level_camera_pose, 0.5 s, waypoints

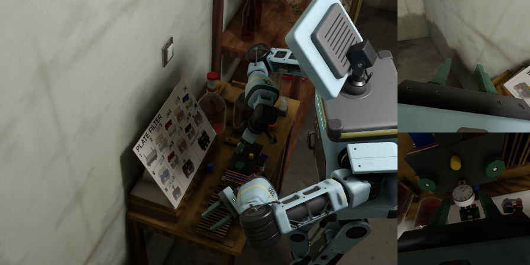R 162 1380 1317, -38 91 15, -37 0 -93, 59. L 35 1353 936, -82 38 -43, -47 0 88, 50. Base. Camera 1544, 0 71 71, 100 0 0
R541845579462591515463500407059 L509838484418538457453500588050 B500500500

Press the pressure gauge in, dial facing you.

R544821578463592515463500407059
